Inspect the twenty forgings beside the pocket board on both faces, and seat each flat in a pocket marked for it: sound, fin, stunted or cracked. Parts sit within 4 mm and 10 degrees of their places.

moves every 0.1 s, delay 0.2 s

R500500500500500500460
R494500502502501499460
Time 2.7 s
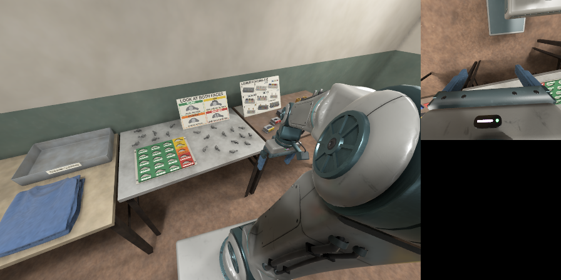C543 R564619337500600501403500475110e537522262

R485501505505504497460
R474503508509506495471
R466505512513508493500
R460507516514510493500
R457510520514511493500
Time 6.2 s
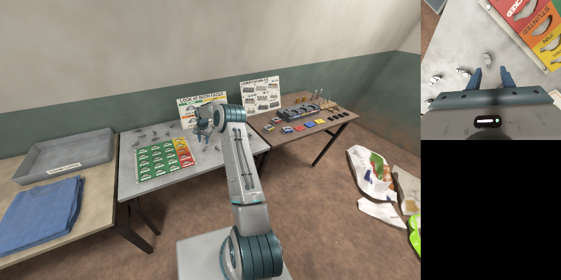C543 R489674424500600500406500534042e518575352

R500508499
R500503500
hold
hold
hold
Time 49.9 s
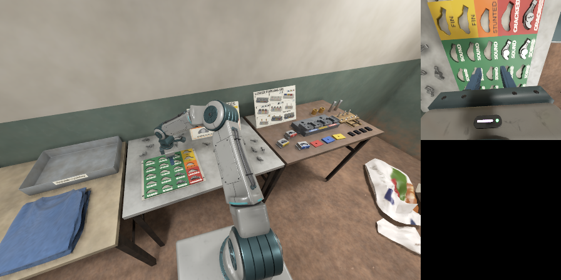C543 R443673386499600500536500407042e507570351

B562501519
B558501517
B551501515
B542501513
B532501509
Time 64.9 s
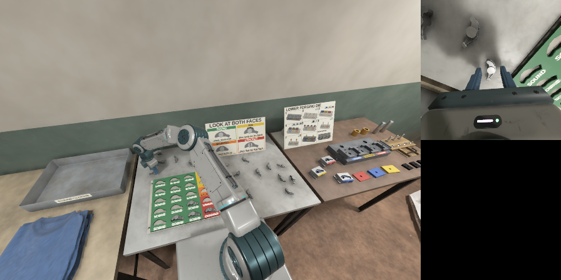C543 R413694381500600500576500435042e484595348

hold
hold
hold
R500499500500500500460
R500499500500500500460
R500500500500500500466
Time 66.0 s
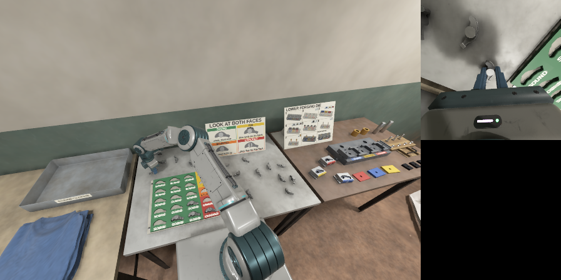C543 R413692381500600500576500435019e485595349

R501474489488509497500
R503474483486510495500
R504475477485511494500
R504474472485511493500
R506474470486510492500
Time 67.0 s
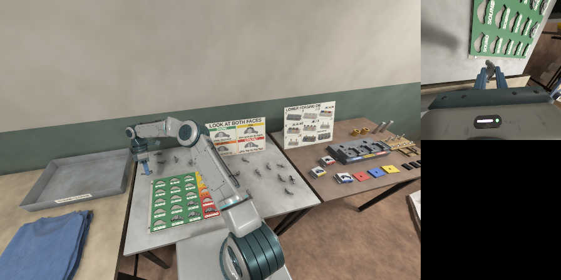C543 R417664355513587452543452424019e486588347

R509470465485508489500
R510469465485508489500
R510469465486508489500
R510468466486507489500
R511468467485507488500
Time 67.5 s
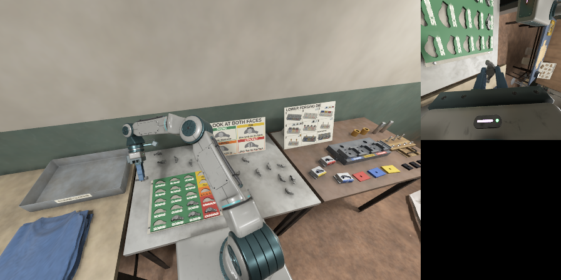C543 R422648336519568429521427435019e490583347

R511468469485507488500
R512467470485506488500
R512466471485506488500
R512466472486506488500
R512466473486505488500
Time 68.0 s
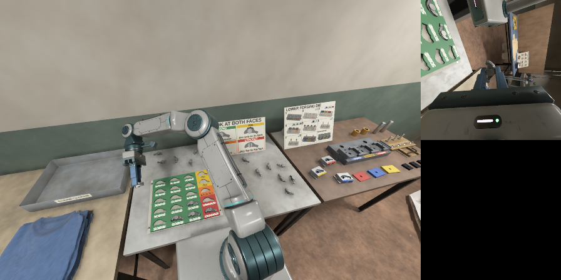C543 R428630319522542412496410456019e495577347

R513465474485504487500e515491501
R514465476485504487500
R515464477486504487500
R515463477486503487500
R515463478486502487500
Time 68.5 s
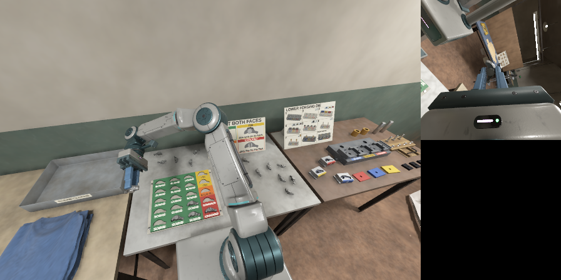C543 R435611305521512403471406482019e503571346

R516463479486502487500
R517463479486501486500
R518463479486500486500
R517464480486500487500e520489496
R516467482488500488500e523497502
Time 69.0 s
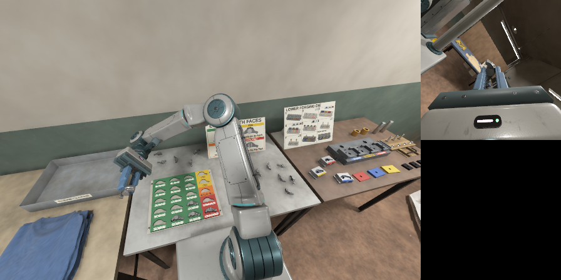C543 R444591293517482403448415507019e512561343

R514472486490499490500e521500503
R510479490492499493500e516504505
R506487494495499496500e511506506
R503495498
hold
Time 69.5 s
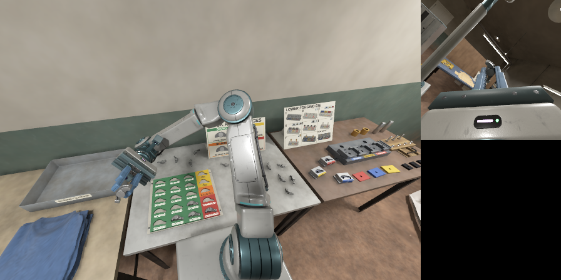C543 R451578286514464408435427519019e522561344

hold
R500505502503501497500
R501510504506502493500
R501515505510503490500
R501519506512504488500
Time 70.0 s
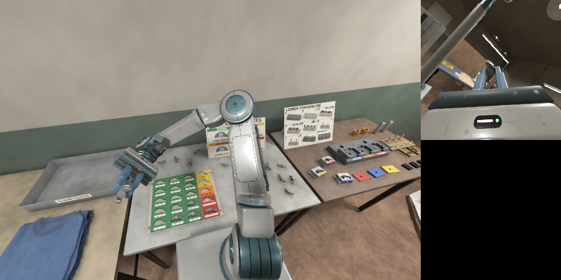C543 R451580287511467406431430517019e523560343

R501521507512505486500
R501521508512506486500
R500521508512506486500
R500521508511507486500
R500521508510508486500
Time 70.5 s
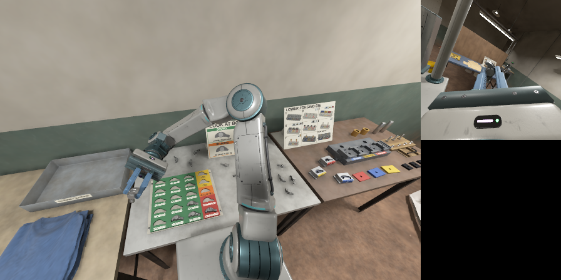C543 R451591291496488401417446511019e527551337

R500521508510507485500
R500521508511507485500
R499521508511508486500
R500521509511508486500
R500521509510508486500
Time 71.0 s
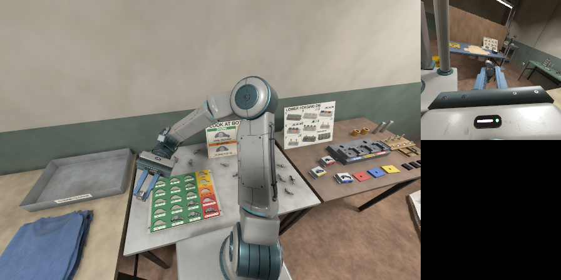C543 R451603296481510402407468515019e529544329

R500522509510508486500
R500522509511508486500
R500521509511509487500
R501521510511509487500
R501522510511509487500
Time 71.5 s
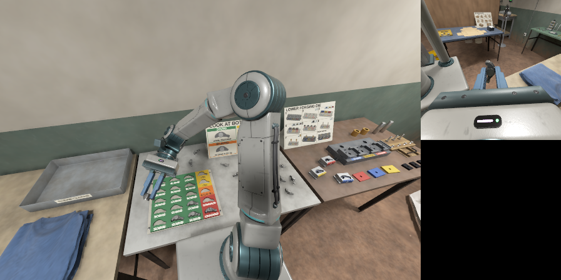C543 R451614301471535411404489526019e527538320

R501522510511508486500
R501522510511509486500
R501523511511509487500
R501523511511509487500
R501523511511509487500
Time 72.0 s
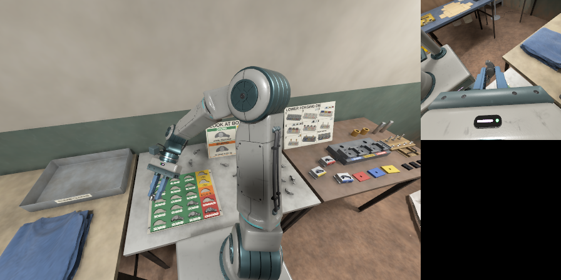C543 R451627307470559425409506542019e524534313

R502524511511509487500
R502524511511509488500
R502524512512510488500
R503525512512510487500
R503526511511510487500
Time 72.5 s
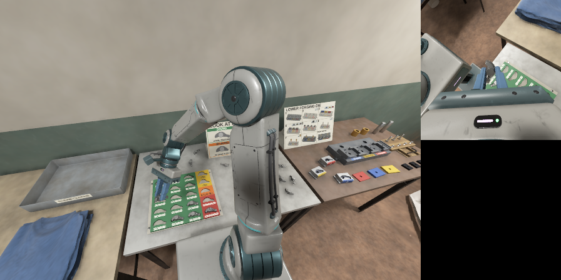C543 R452640313475579445421516559019e519532309

R503527512511510488500
R503529512511510488500
R503530511511511488500
R503531511511511489500
R503532511512511490500
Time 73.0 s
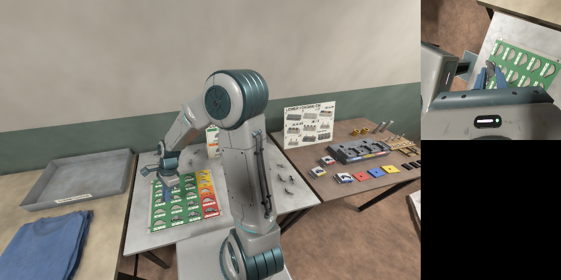C543 R453656319486593466439519577019e510534309

R504534511512512490500e473510502
R503536510512513491500
R503539509511514493500
R503539507511514494500
R502535506510512496500
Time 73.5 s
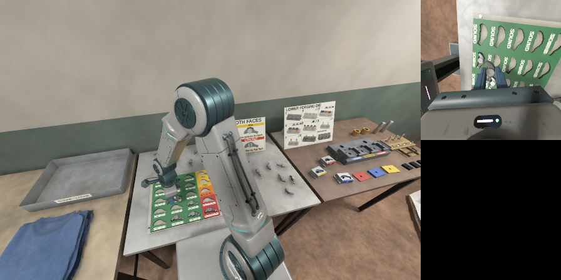C543 R455675325497599488462510592019e494540310

R501529504508509499500
R501520502505505500500
R501513500502502500500
hold
hold
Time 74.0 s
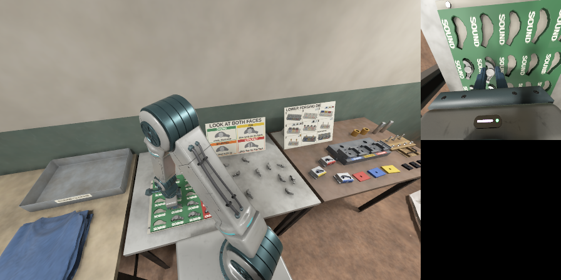C543 R455689327500600500475499597019e479548309

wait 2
R500500500
hold
R500501500
R500504500
R501508501500501500500
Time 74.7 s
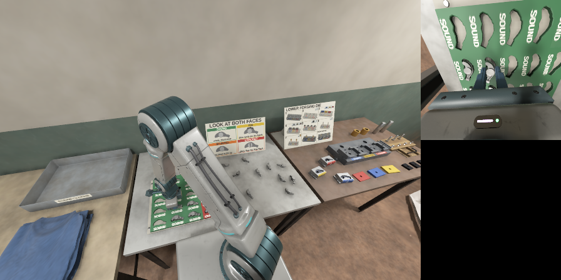C543 R455690327500600500475500597019e479548309

R501508501
R500506500
hold
hold
hold
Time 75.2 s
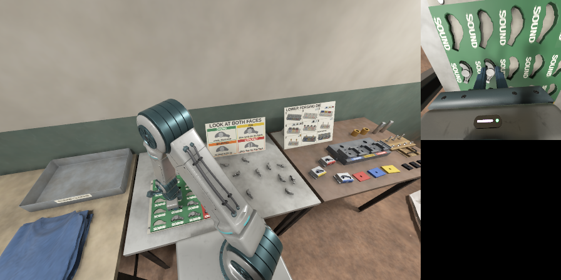C543 R455693327500600500476500597019e477551310

R500500500500500500523
hold
hold
hold
R500499500
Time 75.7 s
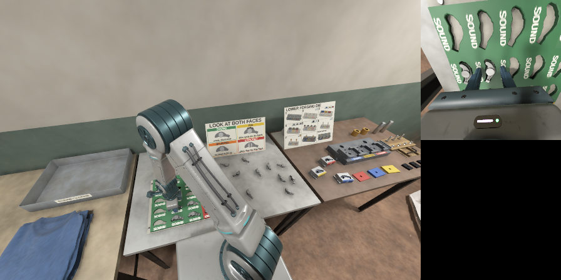C543 R455693327500600500476500597042e476551310

R500493500
R503486502
R513482513500502500500
R525482524500505500500
R533486532500505501500
R536491534500505501500
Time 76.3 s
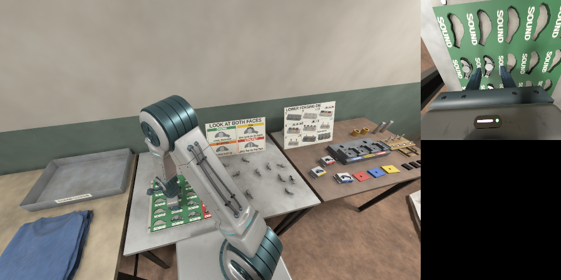C543 R459687331500600501478499598042e484545311

R536495535500504500500e531498521
R536497536500504500500
R536498535500504500500
R536498535500504500500
R536498536501504500500
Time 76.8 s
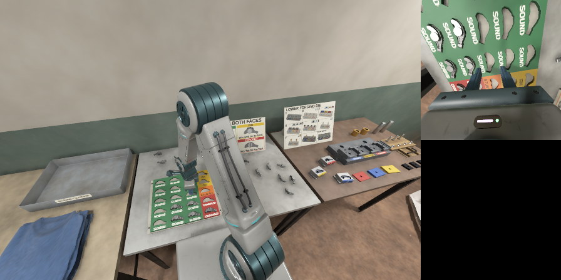C543 R479683350499600501487499599042e501544322

R537499535500504499500
R536500535500504499500
R536500535500504500500
R537500535501504500500
R537501535501505500500e525510515
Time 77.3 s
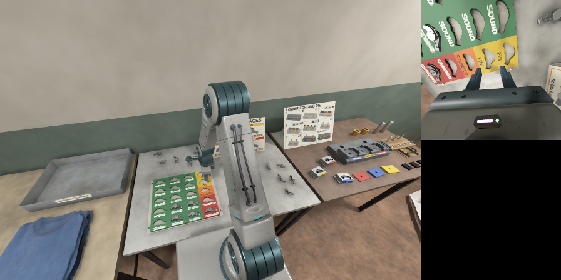C543 R498682369499600501494499600042e515547330

R536503535500505499500e525512516
R536504535500504499500e522514516
R531505531500504500500
R525507524500504500500
R517509516500503500500
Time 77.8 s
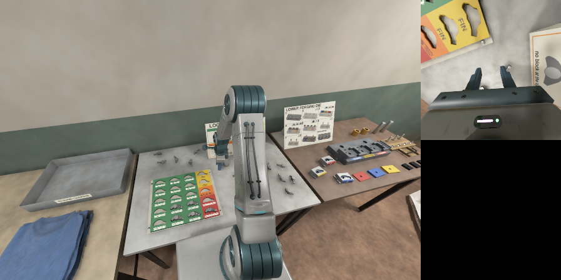C543 R518684388500600501503499600042e527554339

R510509510500502500500
R505506504
hold
R500500500
hold
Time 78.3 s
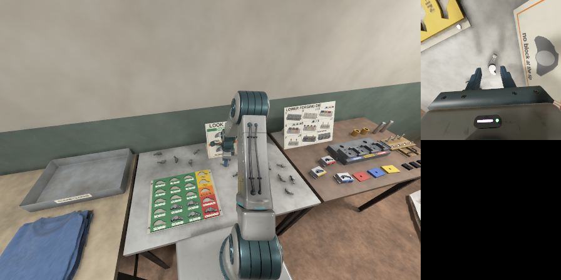C543 R525688394500600500507500600042e530558342

hold
hold
R500505501
R501511502500499500500
R501514501
R501513501
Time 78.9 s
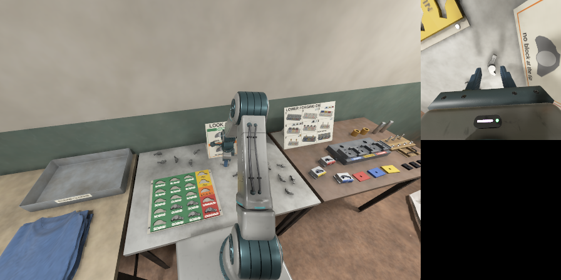C543 R525690395500600500506500600042e530560344

R500511500
R500508500
R500504500
hold
hold
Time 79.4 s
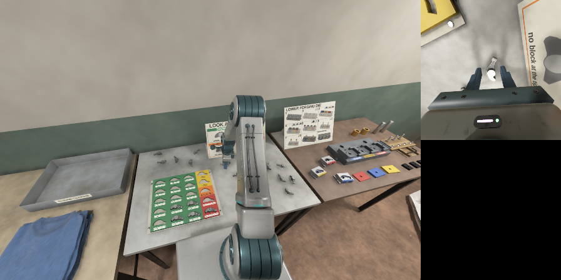C543 R525695395500600500506500600042e530563346

R500500500500500500460
R500500500500500500460
R500500500500500500463
hold
R500498500
R500491500
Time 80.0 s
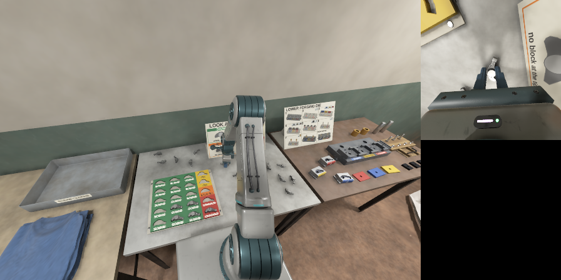C543 R525695395500600500506500600019e530563346

R500483499499499500500
R499478497495495500500
R497476494491491501500
R494474490488488503500
R492472487486488504500
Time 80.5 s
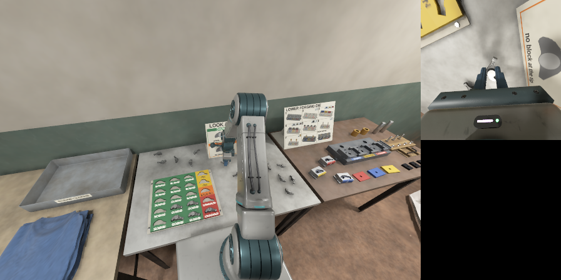C543 R525687394500600496501504600019e531559343

R489470483486488506500
R487468481486489507500e512494494
R486467480486489508500
R485467478486490509500
R483468476486490510500
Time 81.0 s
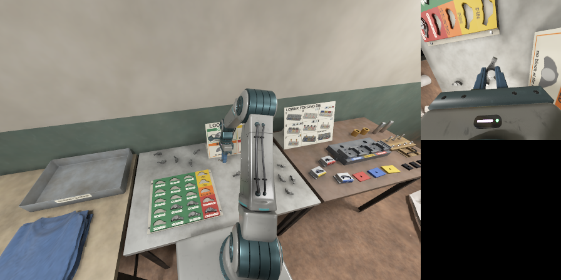C543 R519671386494595471477527593019e536555340

R483468475486490510500
R483468475486490510500
R482469474486491511500
R481470473486491512500
R481470472487491512500
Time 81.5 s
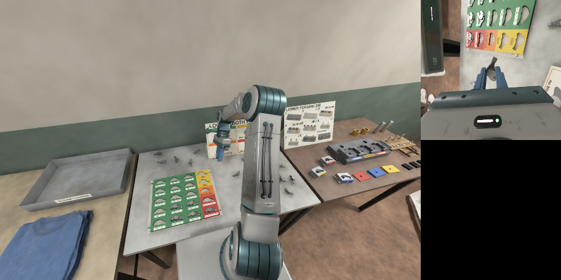C543 R510654372486583446454543578019e538552336

R480471471487491511500
R480472470487492512500
R480473471487492512500
R480473471487492512500e503499498
R479474470487492513500
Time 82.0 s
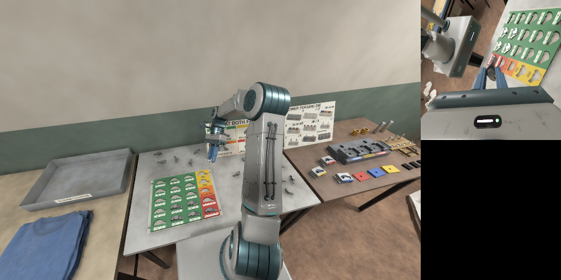C543 R500638357480563425432546557019e538549334

R480475469488492513500
R480476469488493513500
R479476468488493513500
R479477468487493513500
R479478468487493513500
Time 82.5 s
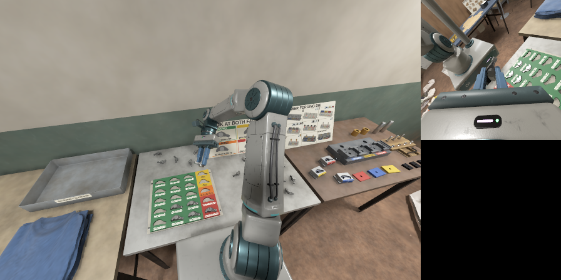C543 R489624340480540410415539536019e537548333

R480479468488493513500
R480479467488493514500
R481478467488493514500
R481478467487494513500e496503505
R481477467487494513500e495504505
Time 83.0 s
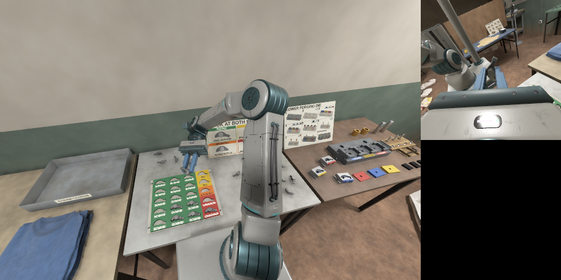C543 R477612322487514402404521516019e534548333

R482477467487494513500e492504505
R482476466487494513500e491504504
R483475466487495513500e491505505
R484473466487495513500e497511511
R485471467487495512500e497514513
